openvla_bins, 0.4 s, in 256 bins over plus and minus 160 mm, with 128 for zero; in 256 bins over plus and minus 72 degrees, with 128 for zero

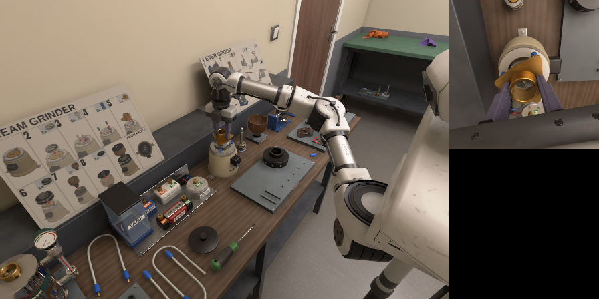R -10 -62 967, 2 80 60, 86 29 -42, 41. Base. Camera 697, -2 -79 -61

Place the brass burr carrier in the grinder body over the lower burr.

128 135 133 128 128 128 72 128 128 128
